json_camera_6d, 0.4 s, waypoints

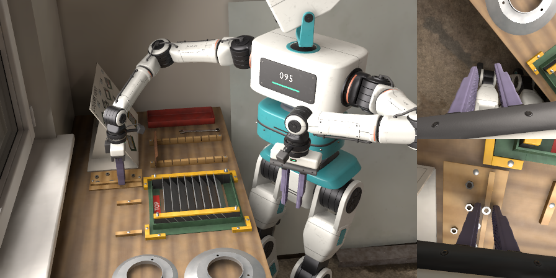R -314 144 1907, 0 86 52, 12 51 -85, 22. L 233 173 1477, 1 85 53, -90 -22 37, 31. Base. Camera 1135, -1 -85 -52
{"right": {"position": [-0.314, 0.144, 1.907], "rotation": [0.993, -0.066, 0.103, 0.122, 0.513, -0.850], "gripper": 0.022}, "left": {"position": [0.233, 0.173, 1.477], "rotation": [-0.434, 0.476, -0.765, -0.901, -0.221, 0.373], "gripper": 0.031}, "base": [0.000, 0.000, 0.000]}

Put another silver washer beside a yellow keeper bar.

{"right": {"position": [-0.313, 0.141, 1.905], "rotation": [0.993, -0.065, 0.102, 0.121, 0.513, -0.850], "gripper": 0.000}, "left": {"position": [0.233, 0.173, 1.477], "rotation": [-0.434, 0.476, -0.765, -0.901, -0.221, 0.373], "gripper": 0.031}, "base": [0.000, 0.000, 0.000]}
